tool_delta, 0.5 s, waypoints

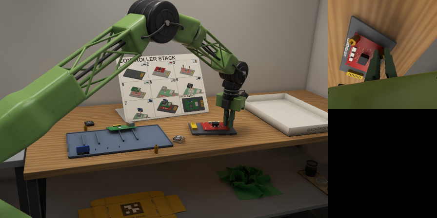R 279 555 1356, -1 100 -1, 76 0 -65, 12. Base. Camera 1402, 1 33 94, 100 -2 0

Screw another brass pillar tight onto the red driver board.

R500500502501500450515
